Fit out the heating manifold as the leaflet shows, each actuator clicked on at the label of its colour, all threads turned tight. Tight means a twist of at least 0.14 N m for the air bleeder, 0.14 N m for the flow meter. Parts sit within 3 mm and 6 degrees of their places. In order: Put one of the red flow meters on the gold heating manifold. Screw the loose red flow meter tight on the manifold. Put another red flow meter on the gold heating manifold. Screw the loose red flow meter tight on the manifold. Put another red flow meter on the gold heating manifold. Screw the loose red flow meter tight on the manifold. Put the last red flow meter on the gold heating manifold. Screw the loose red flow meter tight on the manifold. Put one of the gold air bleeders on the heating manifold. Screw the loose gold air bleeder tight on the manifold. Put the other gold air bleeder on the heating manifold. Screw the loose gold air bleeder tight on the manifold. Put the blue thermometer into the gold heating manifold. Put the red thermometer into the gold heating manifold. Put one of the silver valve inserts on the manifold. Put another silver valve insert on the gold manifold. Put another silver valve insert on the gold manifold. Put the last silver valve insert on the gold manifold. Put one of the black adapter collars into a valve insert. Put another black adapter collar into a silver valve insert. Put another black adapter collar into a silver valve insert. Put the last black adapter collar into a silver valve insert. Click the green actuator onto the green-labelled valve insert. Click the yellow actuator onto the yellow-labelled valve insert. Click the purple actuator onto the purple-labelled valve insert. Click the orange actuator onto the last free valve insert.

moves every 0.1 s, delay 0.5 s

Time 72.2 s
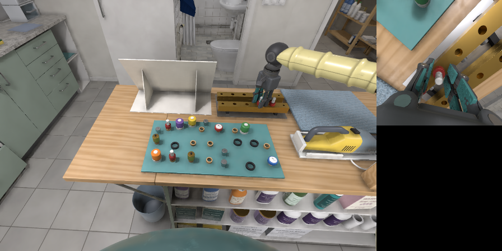C546 R589637424499600500441500581034e653564323

R499499500500449500500
R499500500500449500500e501503499
R499500500500449500500
R500500500500449500500e501503499
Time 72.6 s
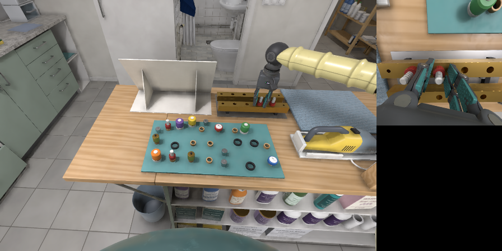C546 R589637424500600500401500516034e654565323

R499498500500449500500
R499499499500449500500e501503499
R499499500500449500500
R500500500500449500500e501502499
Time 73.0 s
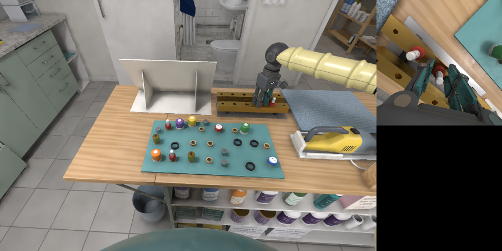C546 R589637424500600499419500442034e654566323

R499499500500449500500
R499500499500452500500e501503499
R499500500500464500500
R500500500500478500466
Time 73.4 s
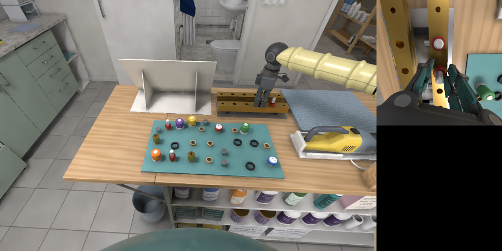C546 R589637424500600500483500401034e654567323

hold
R499500499500503500500
R499500500501523500500e501501499
R499500500501541500500
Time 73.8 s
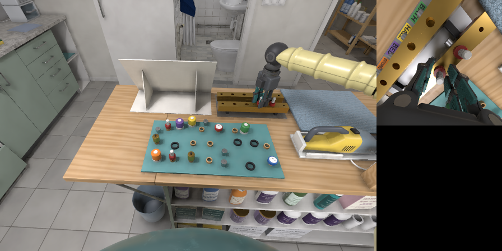C546 R589637424500600500549500413034e654568323

R499500500500550500500e499498501
R499500500500551500500e500500500
R499500500500551500500
R499500500500551500500e499498501
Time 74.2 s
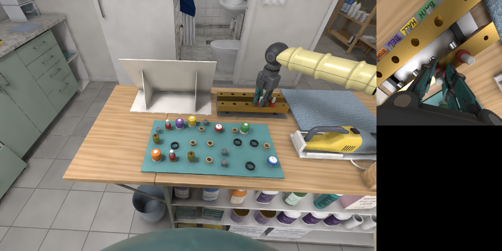C546 R589637424500600500544500410023e654567323

R499500500500551499500e500502500
R499500500500552500500
R499500500500552500500e499498501
R499500500500551499500
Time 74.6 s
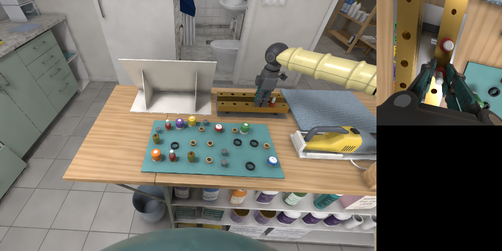C546 R589637424500600500469500405023e654567323

R499500500500551500500e500499500
R499500500500551500500
R499500500500551499500e499499501
R499500500500551499500
